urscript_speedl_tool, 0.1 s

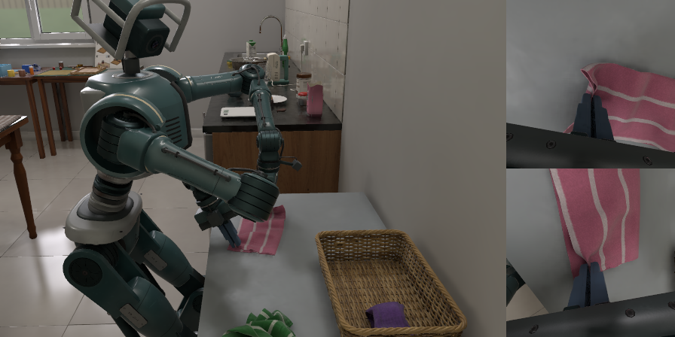R -56 614 1060, 46 89 -6, 88 -46 -9, 3. L 40 602 1249, -1 100 0, -16 0 -99, 3. Base. Camera 1395, 0 36 93, 100 1 0

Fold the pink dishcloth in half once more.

speedl(in_tool([0.000, 0.000, 0.000, -0.02, 0.02, -0.02]), a=5) # right
rq_move(223) # right
speedl(in_tool([0.000, 0.000, 0.000, 0.00, 0.00, 0.00]), a=5) # left
rq_move(255) # left
set_base([0.000, 0.000, 0.00])
